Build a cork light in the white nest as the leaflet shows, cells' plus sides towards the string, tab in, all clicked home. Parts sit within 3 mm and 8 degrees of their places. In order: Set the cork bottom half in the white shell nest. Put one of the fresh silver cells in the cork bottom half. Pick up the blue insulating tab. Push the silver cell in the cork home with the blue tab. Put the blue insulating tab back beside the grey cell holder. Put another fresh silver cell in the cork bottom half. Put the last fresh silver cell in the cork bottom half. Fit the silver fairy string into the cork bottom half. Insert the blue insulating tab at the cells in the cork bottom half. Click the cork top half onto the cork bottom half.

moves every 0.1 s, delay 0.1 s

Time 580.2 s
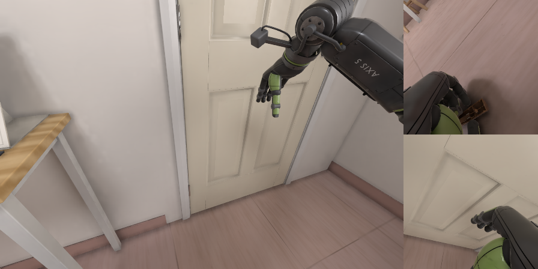C531 R547540359500600501499499600096t515488623i521606624m504606625r487607622l472604602e597533293 L384750256496600500600504496014t517474606i517433608m506457574r490460566l478461559e410630236

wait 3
L500500500
L499501501
hold
hold
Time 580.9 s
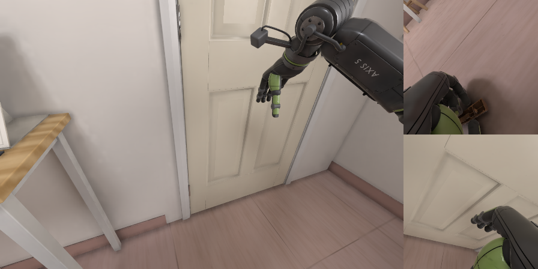C531 R547540359500600501499499600096t515488623i521606624m504606625r487607622l472604602e597533293 L384751256496600501600504496014t518474606i517433608m506456575r490460567l479461560e412631236

hold
L500498500
L501497500
hold
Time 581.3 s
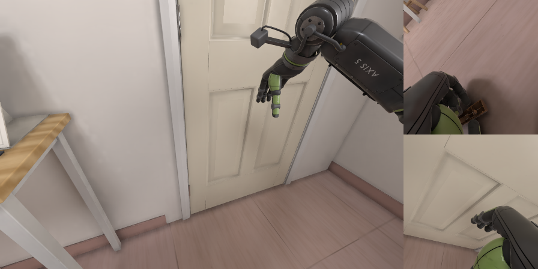C531 R547540359500600501499499600096t515488623i521606624m504606625r487607622l472604602e597533293 L384750256496600501600504496014t518474606i517433608m506456575r490460567l479461560e410630236

L500499500
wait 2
Lt500495500i501505500
hold
Li501505500
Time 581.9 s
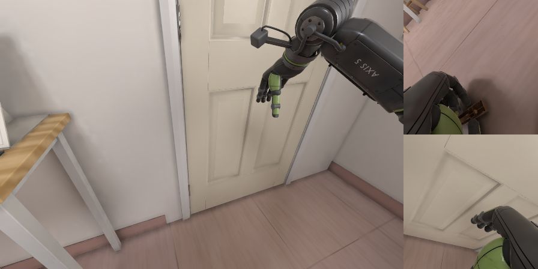C531 R547540359500600501499499600096t515488623i521606624m504606625r487607622l472604602e597533293 L384750256496600500600504496009t518470606i518436608m506456574r490460567l479461560e410630236

Li500505500
Li500505500
Lt500502500i500502499m500500499r500500499l500500499
Lt500500499i500502498m500500497r500500497l500500497
Lt500499499i500501498l501500497
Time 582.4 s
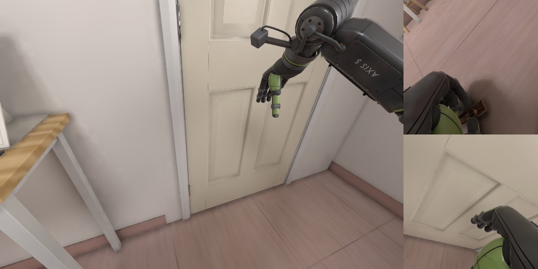C531 R547540359500600501499499600096t515488623i521606624m504606625r487607622l472604602e597533293 L384750256496600501600504496007t518471606i518439608m506456573r490460566l478461559e410630236

Lt500496499i500503499m500500497r500500497
Lm500500497r500500497l501499498
Lm500500497r500500497l500500498
Lm500500497r500500497l500500498
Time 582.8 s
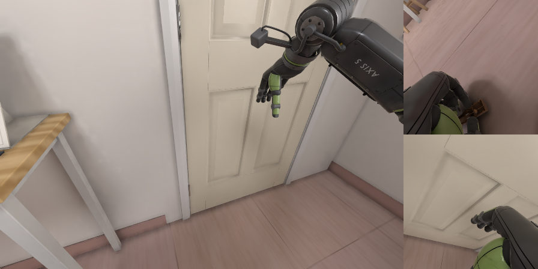C531 R547540359500600501499499600096t515488623i521606624m504606625r487607622l472604602e597533293 L384750256496600501600504496006t518469606i518439608m506456570r490460562l479460556e410630236

R500498500 L500498500i501504499m500500497r500499498l500499498e501498501
R500494500e500495500 L500494500e501494501
R500489500e500490500 L499489500e501489500
R500485501e500485500 L499484500r499499499e501485500
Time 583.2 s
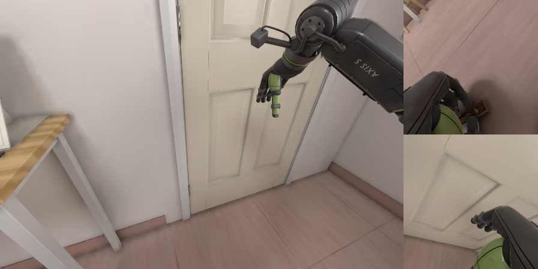C531 R547540359500600501499499600096t515488623i521606624m504606625r487607622l472604602e597533293 L384750256496600501600504496005t518468606i518439608m506456567r490459560l479459554e410630236

R500481501e500481500 L500480500e500481500
R500477500e499478500 L500477500e496478499
R501473500e498477500 L500473500e489475497
R501476500e499478500 L500475500e493476498
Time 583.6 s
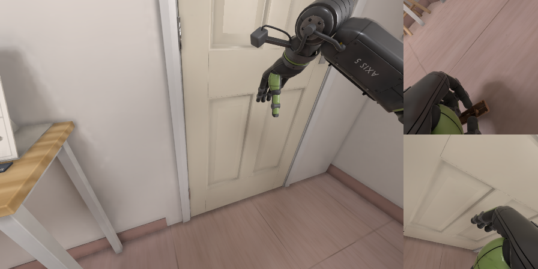C531 R547539359500600501499499600096t515488623i521606624m504606625r487607622l472604602e597531293 L384749256496600500600504496005t518468606i518439608m506456567r490459559l479459554e407628235

R500478500e500479500 L500477500e498478499
R500479500e500479500 L501479500e501479500
R500479500e500479500 L500479499e500479500
R500480500e500480500 L500480500e502480500
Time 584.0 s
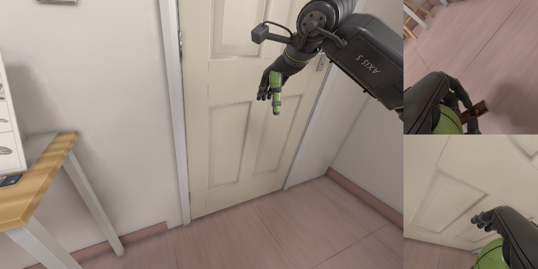C531 R547538359500600501499499600096t515488623i521606624m504606625r487607622l472604602e596531293 L384748256496600500600504496005t518468606i518439608m506456567r490459559l479459554e407627235

R501479500e500480500 L500479500e500479500
R501480501e500480500 L501479500e501480500
R500479501e500479500 L500478500e499479500
R500479500e500479500 L500479500e500479500
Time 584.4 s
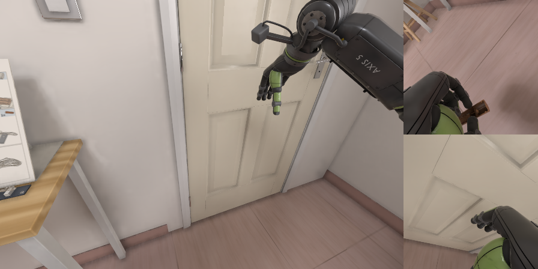C531 R547538359500600501499499600096t515488623i521606624m504606625r487607622l472604602e596531293 L384748256496600501600504496005t518468606i518439608m506456567r490459559l479459554e407627235

R500479500e500480500 L500480500e501480500
R501480500e501481500 L500480500e502481500
R501479500e500480500 L500479500e500479500
R500479500e500479500 L500479500e500479500
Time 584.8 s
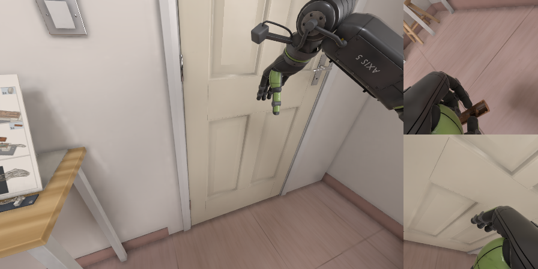C531 R547538359500600501499499600096t515488623i521606624m504606625r487607622l472604602e596531293 L384749256496600500600504496005t518468606i518439608m506456567r490459559l479459554e407627235

R500480500e500480500 L500480500e501480501
R500480500e500480500 L500479500e500480500
R501479500e500480500 L500478500e499479499
R500479500e500479500 L500478500e499479499
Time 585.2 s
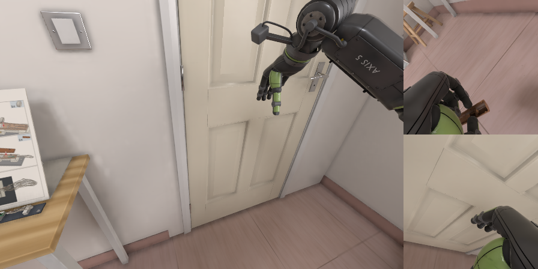C531 R547538359500600501499499600096t515488623i521606624m504606625r487607622l472604602e596532293 L384748256496600500600504496005t518468606i518439608m506456567r490459559l479459554e407628235

R500480500e500480500 L500480500e501480500
R500480500e500480500 L500480500e502481501
R500480499e501480500 L501480500e502480501
R501479499e500480500 L500479500e500479500
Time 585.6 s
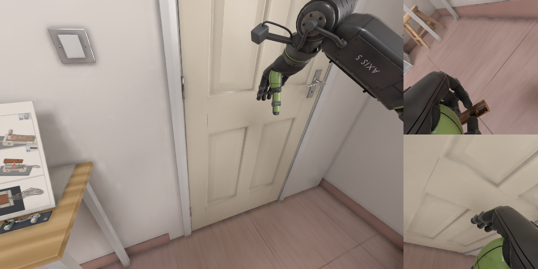C531 R547538359500600501499499600096t515488623i521606624m504606625r487607622l472604602e597531293 L384749256496600500600504496005t518468606i518439608m506456567r490459559l479459554e407628235

R501479500e500480500 L500479500e500480500
R500479500e500480500 L500479500e500480500
R500481500e501481500 L500481500e503481501
R500484500e502483500 L500484500e510484503
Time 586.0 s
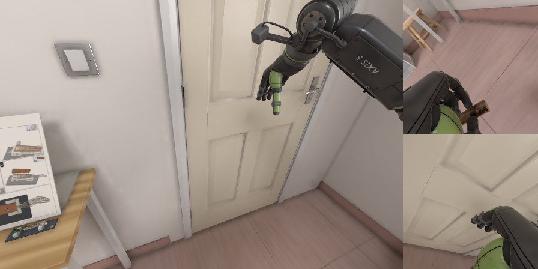C531 R547538359500600501499499600096t515488623i521606624m504606625r487607622l472604602e597531293 L384749256496600500600504496005t518468606i518439608m506456567r490459559l479459554e408628235

R501489500e502487500 L500489500e511489503
R501494499e501493500 L501494500e505494502
L500497500e499498500
hold
